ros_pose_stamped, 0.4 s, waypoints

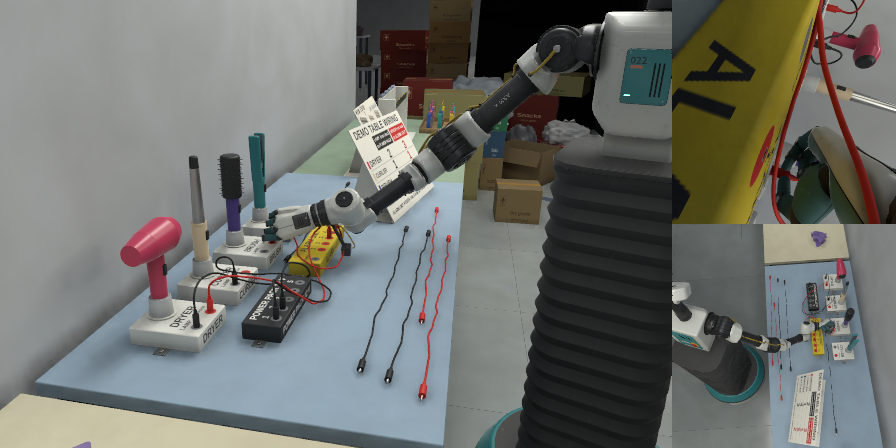R 360 -764 853, -14 -90 -41, 98 -17 4, 0, tips 16 36 106, 19 56 108, 6 45 63, -10 43 56, -22 42 51. Base. Camera 1404 121 1379, -79 -51 -34, -55 84 0
pose: {position: {x: 0.3599, y: -0.7639, z: 0.8533}, orientation: {x: 0.649, y: 0.532, z: -0.406, w: 0.362}}
gripper: {position: 0.0000}
thumb: {thumb_x: 0.0159, thumb_y: 0.0356, thumb_z: 0.1060}
index: {index_x: 0.0185, index_y: 0.0558, index_z: 0.1084}
middle: {middle_x: 0.0062, middle_y: 0.0450, middle_z: 0.0628}
ring: {ring_x: -0.0101, ring_y: 0.0428, ring_z: 0.0556}
little: {little_x: -0.0219, little_y: 0.0420, little_z: 0.0508}
base: {forward: 0.0000, left: 0.0000, turn_left: 0.000}

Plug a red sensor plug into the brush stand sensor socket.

pose: {position: {x: 0.3608, y: -0.7620, z: 0.8536}, orientation: {x: 0.649, y: 0.532, z: -0.406, w: 0.362}}
gripper: {position: 0.0050}
thumb: {thumb_x: 0.0159, thumb_y: 0.0310, thumb_z: 0.1062}
index: {index_x: 0.0180, index_y: 0.0599, index_z: 0.1080}
ring: {ring_x: -0.0103, ring_y: 0.0433, ring_z: 0.0560}
little: {little_x: -0.0214, little_y: 0.0417, little_z: 0.0513}
base: {forward: 0.0000, left: -0.0001, turn_left: 0.000}
